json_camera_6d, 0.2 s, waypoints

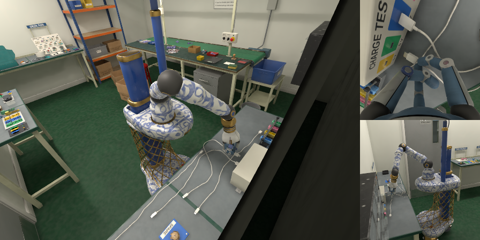R 289 176 883, 26 85 46, -69 -17 70, 12, tips 0 28 102, 7 -1 138, -7 -1 137. Base. Camera 759, -7 -77 -63
{"arm": {"position": [0.289, 0.176, 0.883], "rotation": [-0.678, 0.500, -0.539, -0.688, -0.173, 0.705], "gripper": 0.012, "thumb": [0.000, 0.028, 0.102], "index": [0.007, -0.001, 0.138], "middle": [-0.007, -0.001, 0.137]}, "base": [0.000, 0.000, 0.000]}

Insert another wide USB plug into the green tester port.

{"arm": {"position": [0.288, 0.176, 0.883], "rotation": [-0.679, 0.496, -0.542, -0.689, -0.175, 0.703], "gripper": 0.012, "thumb": [0.000, 0.028, 0.102], "index": [-0.003, 0.000, 0.135], "middle": [0.009, -0.004, 0.125]}, "base": [0.000, 0.000, 0.000]}
